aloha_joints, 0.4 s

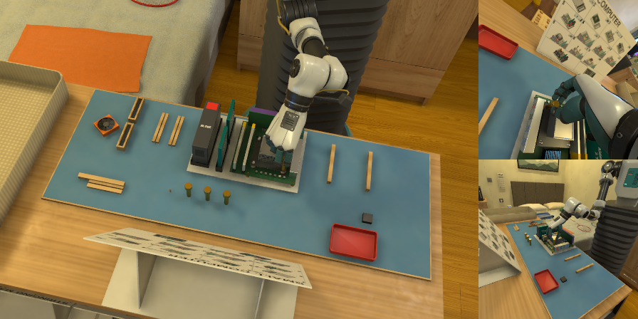R joints 23 -6 85 -26 -77 33, 554 -242 98, 0 0 -100, 84 -55 0, 12, tips 14 33 124, 24 60 125, 6 59 125, -10 42 56, -22 41 51. Torso joints 454. Base. Camera 1211 -505 1113, -54 12 -83, 15 99 5
[0.405, -0.113, 1.489, -0.462, -1.347, 0.574, 0.12, 0.014, 0.033, 0.124, 0.024, 0.060, 0.125, 0.006, 0.059, 0.125, -0.010, 0.042, 0.056, -0.022, 0.041, 0.051, 0.454, 0.000, 0.000, 0.000]

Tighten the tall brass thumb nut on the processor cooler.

[0.395, 0.111, 1.602, 0.259, -1.367, -0.224, 0.19, 0.015, 0.030, 0.124, 0.024, 0.064, 0.125, 0.006, 0.063, 0.124, -0.009, 0.041, 0.057, -0.021, 0.041, 0.051, 0.454, 0.000, 0.000, 0.000]
